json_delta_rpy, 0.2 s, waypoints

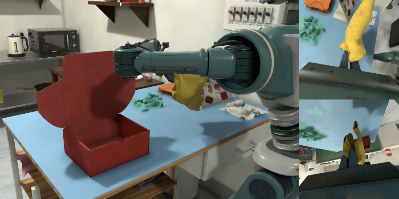R 477 -181 236, 17 76 -63, -98 22 -1, 3. L 487 55 244, 9 -66 -75, -99 -13 0, 7. Base. Camera -373 894 570, 72 -60 -33, -63 -78 3

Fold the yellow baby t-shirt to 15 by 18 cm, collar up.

{"right": {"position": {"x": 3.0, "y": -0.1, "z": -27.8}, "rotation": {"roll": -1.4, "pitch": 0.7, "yaw": -0.5}, "grip": 0.00}, "left": {"position": {"x": 2.4, "y": 3.2, "z": -28.5}, "rotation": {"roll": 3.5, "pitch": 0.1, "yaw": 0.0}, "grip": 0.05}, "base": {"forward": -0.1, "left": 0.2, "turn_left": 0.0}}
